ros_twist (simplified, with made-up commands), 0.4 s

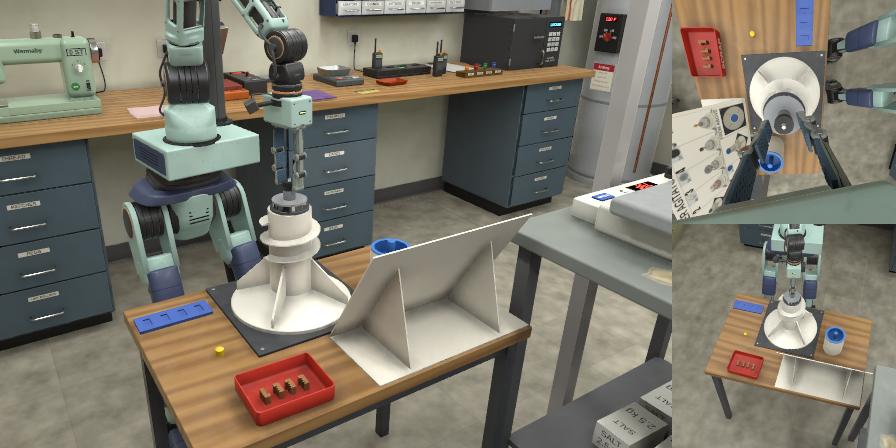R 418 39 314, 1 0 -100, -100 -9 -1, 46. Base. Camera 1421 -655 737, -71 58 -40, 63 77 1

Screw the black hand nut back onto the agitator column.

twist: {linear: {x: 0.001, y: -0.001, z: 0.000}, angular: {x: -0.01, y: 0.00, z: 2.09}}
gripper: {position: 0.046}
cmd_vel: {linear: {x: 0.000, y: 0.000}, angular: {z: 0.000}}
